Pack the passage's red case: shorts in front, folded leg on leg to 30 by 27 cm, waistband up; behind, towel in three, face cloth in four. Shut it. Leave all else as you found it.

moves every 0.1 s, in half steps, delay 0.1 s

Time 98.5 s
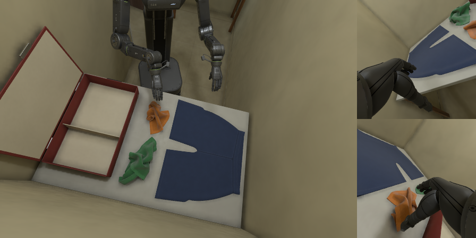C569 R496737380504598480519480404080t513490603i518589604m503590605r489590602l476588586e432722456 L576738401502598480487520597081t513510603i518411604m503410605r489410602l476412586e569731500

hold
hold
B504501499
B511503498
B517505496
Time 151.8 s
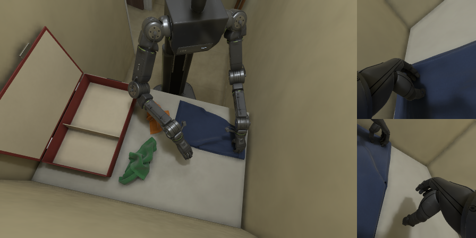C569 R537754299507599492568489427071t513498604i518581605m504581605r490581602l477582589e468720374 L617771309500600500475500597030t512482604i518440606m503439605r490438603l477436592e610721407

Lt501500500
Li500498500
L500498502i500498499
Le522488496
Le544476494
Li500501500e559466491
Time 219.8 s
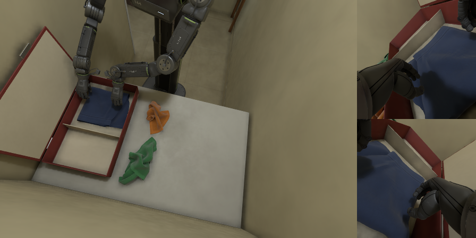C569 R388756380500600499481499402029t513518604i518560605m504561605r490562603l477563592e402689473 L431756373500600500519500598022t513476603i517443604m503440605r490439602l477437592e506682391

R493518473500502500500 L489518474
R492526477 L491526475
R494532481m500501500 L492532479
R495534483 L495536485
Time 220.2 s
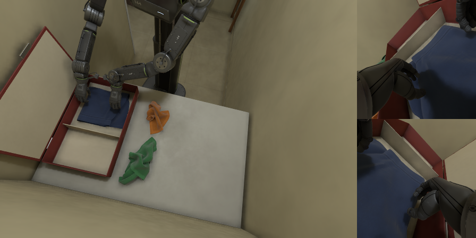C569 R386760375500600500480500402030t513518604i518561605m503561605r490562603l477563592e403689467 L429760367501600501520499598030t513482605i517439605m503439605r490439602l477437592e502680392

R496532489 L496534489
R497524493 L497524493e464488523
L499514496e474490513
Le487492505
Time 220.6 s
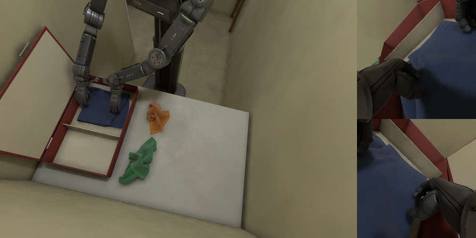C569 R385765372500600500480500402031t513517604i518561605m503561605r490562603l477563592e404689461 L428765365500600501520499598030t513482605i517439605m503439605r490439602l477437592e496679397

R502500500
hold
hold
hold
R502502502 L502500502
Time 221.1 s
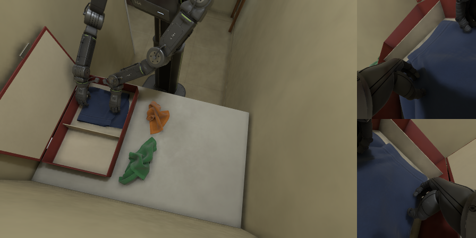C569 R385765372500600500480500402031t513517604i518561605m503561605r490562603l477563592e404689460 L427766365500600501520499598030t513482605i517439605m503439605r490439602l477437592e494678397

R502504502 L502504502
R504508501 L502508502
R504508501 L504508501
R502506502 L504506501
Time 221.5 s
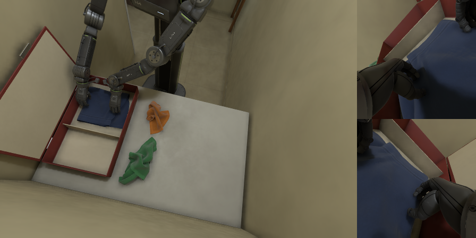C569 R385767372500600500480500402031t513517604i518561605m503561605r490562603l477563592e405689460 L427767365500600501520499598031t513482605i517439605m503439605r490439602l477437592e493678398

R502504502
L502502502
R502498502 L502498502
hold
L504498501
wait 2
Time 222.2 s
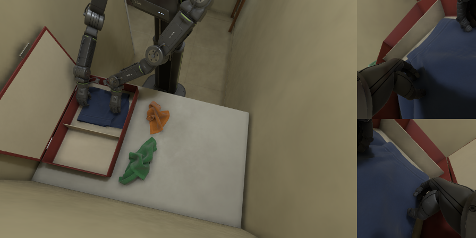C569 R385767372500600500480500402031t513517604i518561605m503561605r490562603l477563592e405689459 L428767365500600500520499598031t513483605i517439605m503439605r490439602l477437592e493678399

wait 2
R502498502
R503498506 L503500504
R503500507 L503500507
R504500509 L504500511
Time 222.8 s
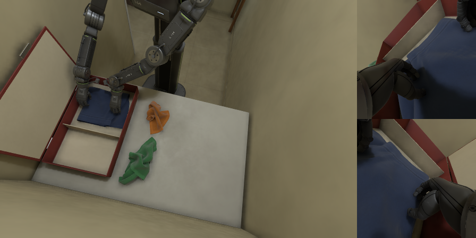C569 R385767372500600500480500402031t513517604i518561605m503561605r490562603l477563592e405689460 L428768365500600501520499598031t513483605i517439605m503439605r490439602l477437592e493678399

R504500511 L506500511
R504500511 L506500511
R504500511 L506500511
R504500511 L505500513
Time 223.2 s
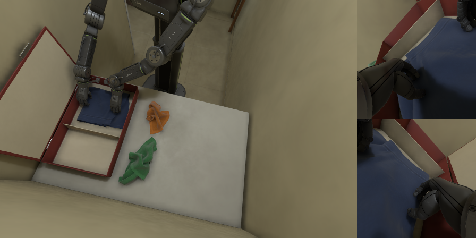C569 R385768374500600500480500402031t513517604i518561605m503561605r490562603l477563592e405689461 L428768366500600501520499598031t513482605i517439605m503439605r490439602l477437592e494679399

R504500511 L504500511
R504500511 L504500511
R504502511 L506500511
R504502511 L506500511
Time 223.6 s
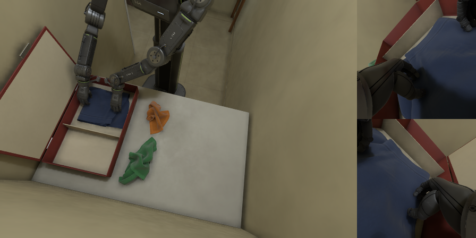C569 R386768375500600500480500402031t513517604i518561605m503561605r490562603l477563592e405689463 L428768368500600501520499598030t513482605i517439605m503439605r490439602l477437592e494680399

R504500511 L506500511i501500500
Lt500501499
hold
Rt500500501 Li500501501
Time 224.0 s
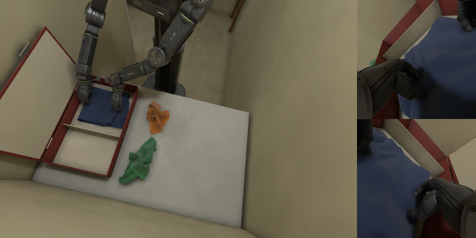C569 R386768377500600500480500402031t513517604i518561605m503561605r490562603l477563592e405689464 L429768369500600501520499598030t513481604i518438605m503439605r490439602l477437592e495680399

L502498502t499502500
Ri500499501
Lt499502501
hold
Li500501499
Ri500499499
